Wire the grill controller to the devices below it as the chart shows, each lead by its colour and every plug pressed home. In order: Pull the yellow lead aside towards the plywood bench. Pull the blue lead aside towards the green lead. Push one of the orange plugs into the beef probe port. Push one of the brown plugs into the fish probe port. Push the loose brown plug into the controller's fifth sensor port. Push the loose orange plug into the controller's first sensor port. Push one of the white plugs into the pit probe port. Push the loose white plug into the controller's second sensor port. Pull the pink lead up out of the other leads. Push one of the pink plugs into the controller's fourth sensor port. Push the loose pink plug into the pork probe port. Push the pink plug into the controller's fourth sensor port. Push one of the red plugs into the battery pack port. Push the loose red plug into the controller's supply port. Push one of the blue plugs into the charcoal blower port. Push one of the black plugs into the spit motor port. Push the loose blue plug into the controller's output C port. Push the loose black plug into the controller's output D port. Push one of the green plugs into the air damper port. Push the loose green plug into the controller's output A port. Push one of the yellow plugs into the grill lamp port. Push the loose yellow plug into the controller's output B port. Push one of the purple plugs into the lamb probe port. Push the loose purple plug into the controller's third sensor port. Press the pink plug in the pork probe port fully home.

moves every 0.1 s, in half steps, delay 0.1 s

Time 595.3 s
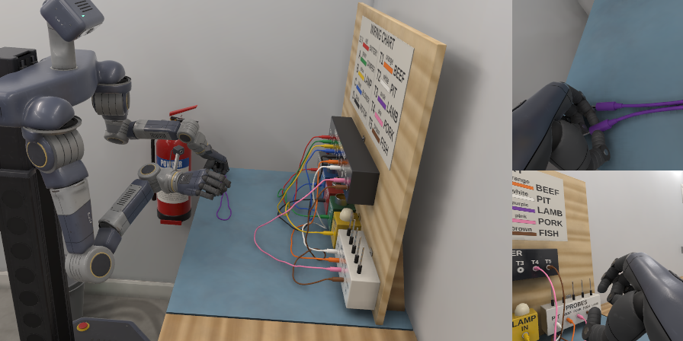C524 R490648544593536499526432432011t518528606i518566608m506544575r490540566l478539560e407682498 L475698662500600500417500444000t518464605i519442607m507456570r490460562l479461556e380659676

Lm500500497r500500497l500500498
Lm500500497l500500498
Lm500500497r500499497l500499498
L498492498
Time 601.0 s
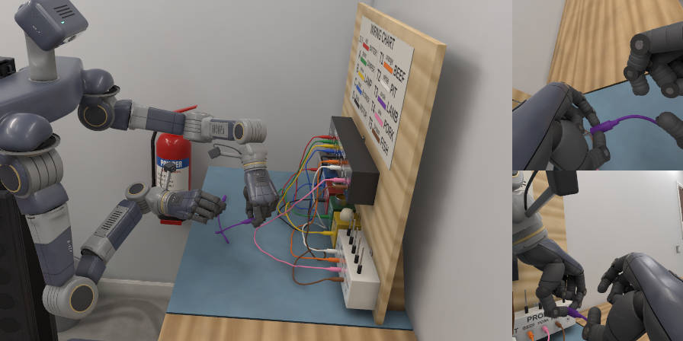C524 R489648510593536499525432431011t518528606i518566608m506544575r490540566l478539560e405682466 L507657512499600504465496594001t518464606i518443608m507454563r490456555l478458550e463625601

B504493500
B515489500
B528479500
R507504485502502502500 B536471499
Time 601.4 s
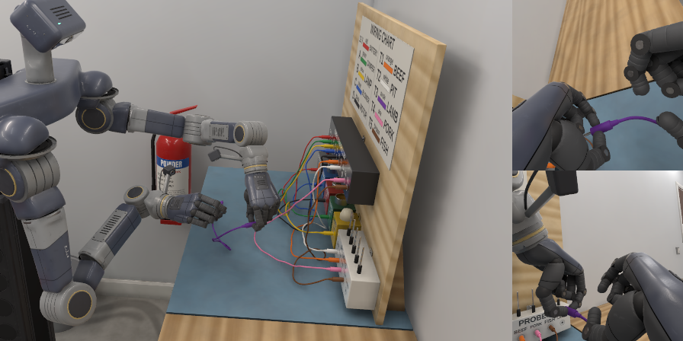C524 R490647507593536498525431432011t518528606i518566608m506544575r490540566l478539560e408682460 L509656509499600503465497594001t518464606i518443608m507454563r490456555l478458550e465625595

B538468498
B535471499
B526479500
B513490500
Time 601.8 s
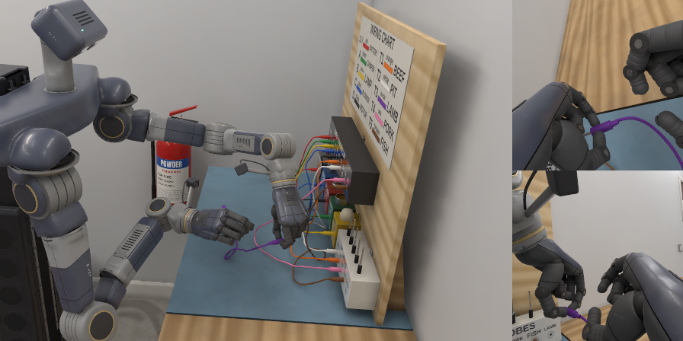C524 R509649489593537498525432431011t518528606i518566608m506544575r490540566l478539560e425682445 L528658491498600504466496594001t518464606i518443608m507454563r490456555l478458550e483625579

hold
R491496509
hold
hold
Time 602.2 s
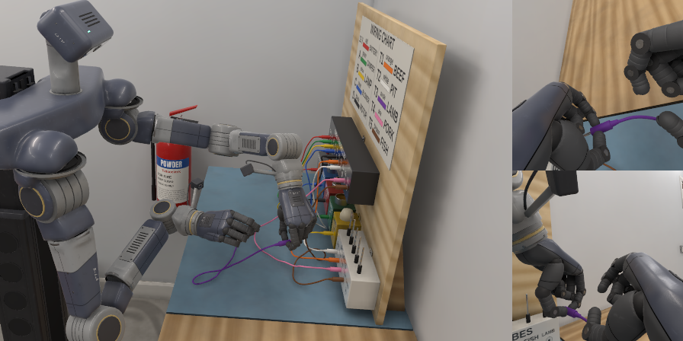C524 R509647490593536498525432431011t518528606i518566608m506544575r490540566l478539560e426682444 L527656492499600503466497594001t518464606i518443608m507454563r490456555l478458550e484625579

hold
hold
hold
hold
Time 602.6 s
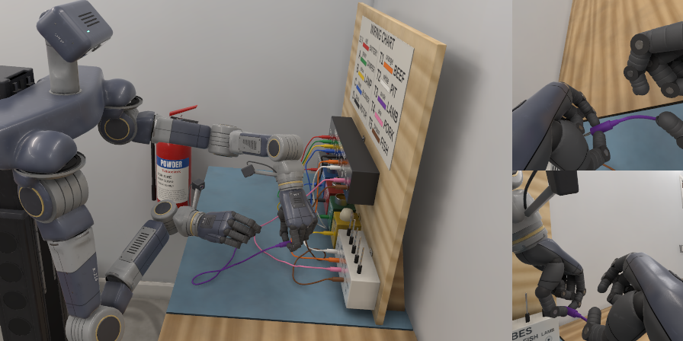C524 R510648489593537498525432431011t518528606i518566608m506544575r490540566l478539560e426682444 L528657490499600503466496594001t518464606i518443608m507454563r490456555l478458550e484625578

hold
hold
R504504498508500499500
R508508499516502499500
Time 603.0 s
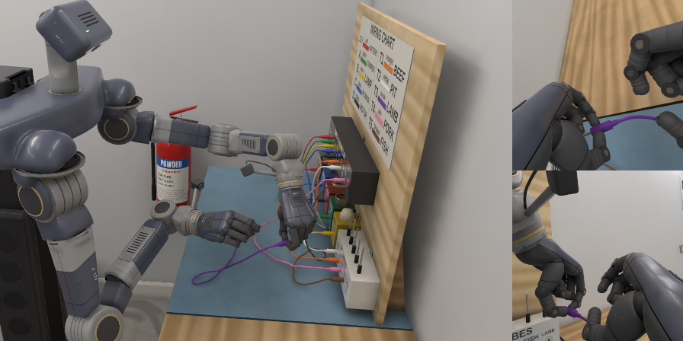C524 R510648489593537498525432431011t518528606i518566608m506544575r490540566l478539560e426682444 L528657491499600503466497594001t518464606i518443608m507454563r490456555l478458550e484625578

R512510499524502500500
R516512499530502499500
R518512500532504497500
R518512500534504497500
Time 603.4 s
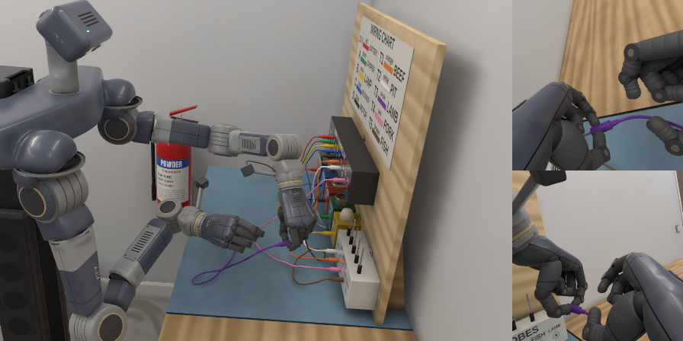C524 R513651489593536503523447418011t518528606i518566608m506544575r490540566l478539560e428682447 L528657491499600503466497594001t518464606i518443608m507454563r490456555l478458550e484625578

R516512499536504499500e522494506
R516512499534504499500e522494506
R520510500526502498500e518494504
R522512500516502499500
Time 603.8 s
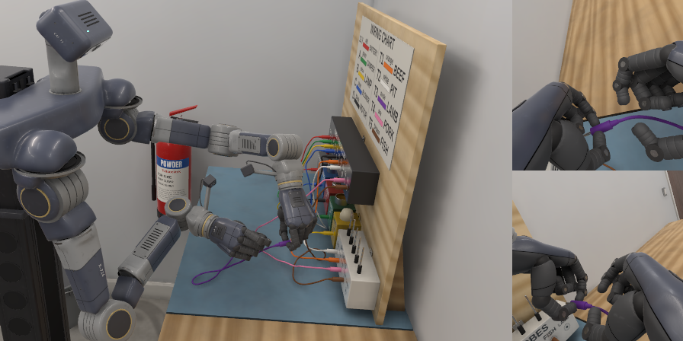C524 R517653489594533509520467408011t518528606i518566608m506544575r490540566l478539560e431681448 L528657491499600503466497594001t518464606i518443608m507454563r490456555l478458550e484625578

R520514500
R516512499502500500500
R508506499 Lt500493497
hold
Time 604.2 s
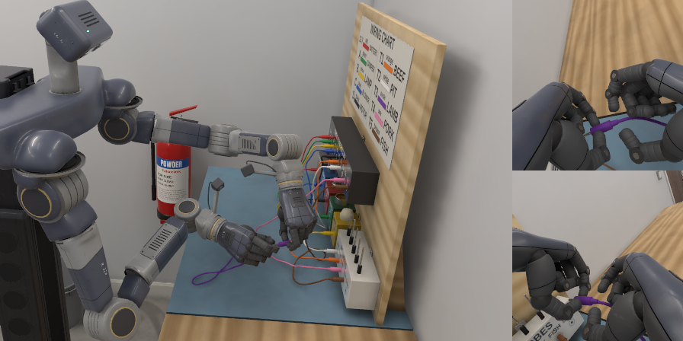C524 R522656489594532511519475405011t518528606i518566608m506543574r490540566l478539560e434680448 L528657491499600503466497594001t518464606i518443608m507454563r490456555l478458550e484625578

hold
Rt500504500i500496500
Rt500505500i500495500
hold
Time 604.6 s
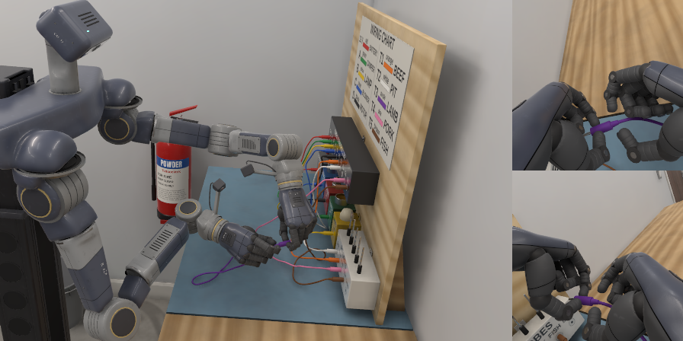C524 R523656489594532511519475405008t518530606i518564608m506543574r490540566l478539560e434680448 L528657491499600503466497594001t518464606i518443608m507454563r490456555l478458550e484625578

Ri501495500
Rt500501500i501495500
Rt500502500i501495500
Rt500503500i500495500
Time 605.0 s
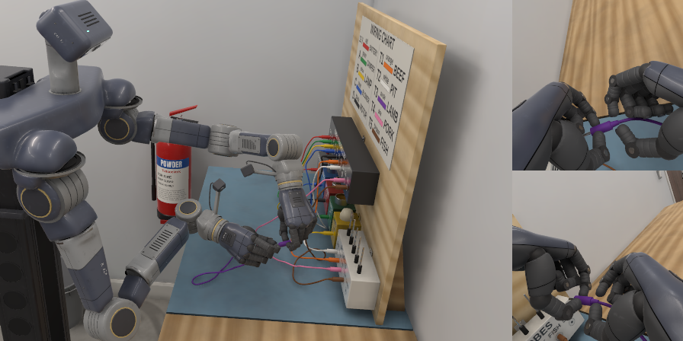C524 R523656489594532511520475405002t518534606i519557608m506543574r490540566l478539560e434680448 L528657491499600503466497594001t518464606i518443608m507454563r490456555l478458550e484625578

Rt500503500i500495500
Rt500503500i501495500
Rt500498500i500499500
Rt500506497i501494496m500500499r500500499l501500499
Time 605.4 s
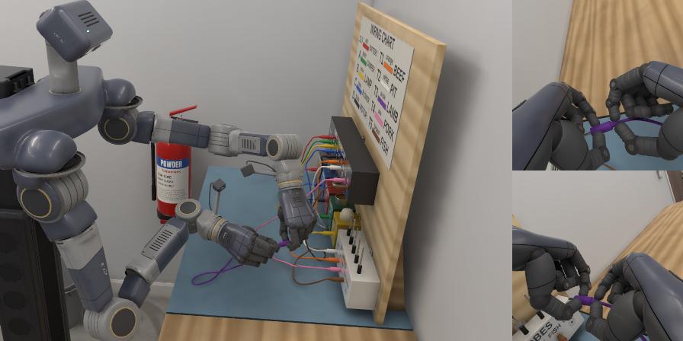C524 R523656489594532511519475405000t518536607i519553609m506543574r490540566l478539560e434680448 L528657491499600503466497594001t518464606i518443608m507454563r490456555l478458550e484625578

Rt501513493i502488492m500500497r500500497l501500497
Rt502517490i504484489 Lt500495497i501505497
Rt502517490m500500497r500500497l501501497 Lt500498499i500502499
Rt502513492i503487491m500500497r500500497l501501497 Lt500501500i500499500
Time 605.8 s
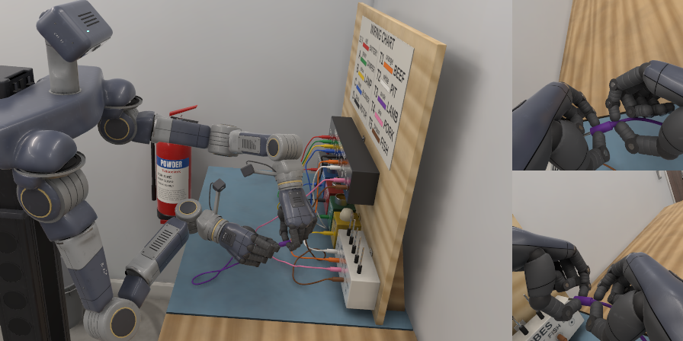C524 R523656489594532511519475405000t518536606i519553608m506544572r490540564l479539557e434680448 L528657491499600503466497594001t518465606i518443608m507454563r490456555l478458550e484625578

Rt501509495i502491494m500500497 Lt500502500i500498500
Rm500500497r500500497l500500498 Lt500503500i499497500
Rm500500497l500500498 Lt500504500i499496500
Rm500500497r500501497l500500498 Lt500505501i499495500m500501505r500502504l501502504
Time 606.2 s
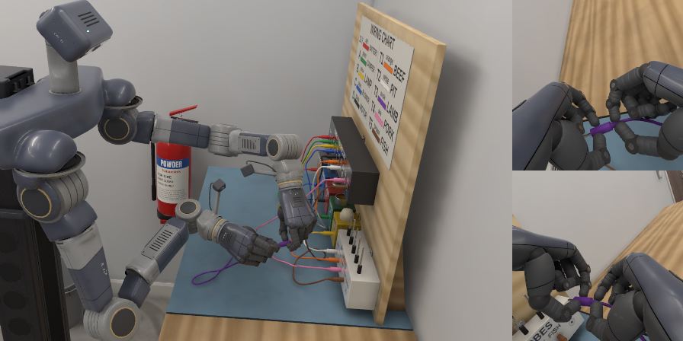C524 R523657489594532511520475405000t518536607i519553609m507544568r490540560l479540554e434680448 L528657491499600503466497594006t517468607i518440608m507454563r490456555l478458550e484625578

Lt500502500m500501506r500504505l501503504
Rm500500497r500501498l500501499 Lm500500506r500501505l500501504
Li500499500m499500506r500500502l500500502
L498496500r500500502l500500502
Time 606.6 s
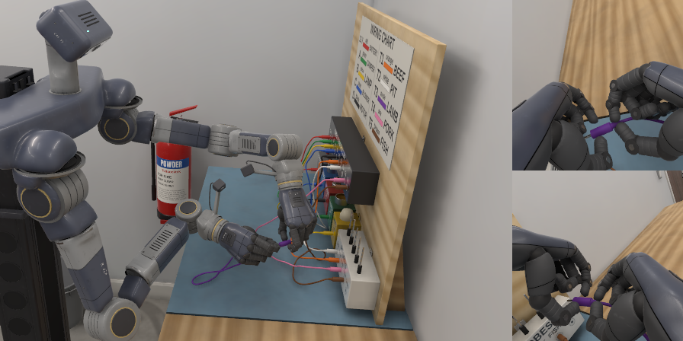C524 R523657489594532511520475405000t517536606i519553609m507544564r490541557l478540552e434680448 L528657491499600503466497594010t517471607i518436608m507455569r490459561l478460555e484625578

Rm500501499r500501499l500501499 L498480502m500500502r500500502
R498500500 L498460504m500500502r500500502l500500502
R502508500504502500500 L499442510r500500502l501500502
R504518500508504503500r499502499 L498430518r500500502
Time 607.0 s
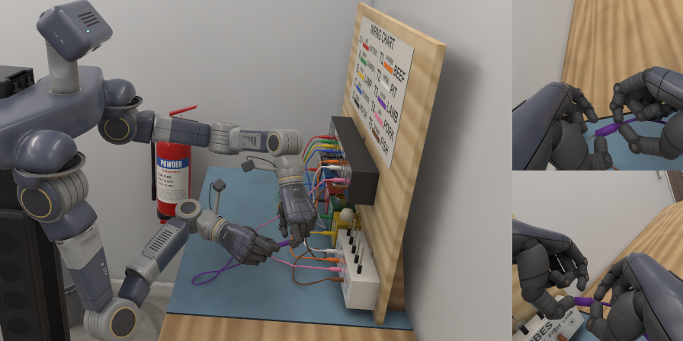C524 R523657489594532511520475405000t517536606i519553609m507545563r490541556l478541551e433680448 L528653491499600503466497594010t517471607i518435608m506456572r490459563l478460557e484623578

R510528501512504503500 L499420530m500501501r500500502l501500502e503454510
R516538499518506506500 L500416538
R520546498523510508500 L500414542r500501501
R524550498525512508500 L498418544r500501501
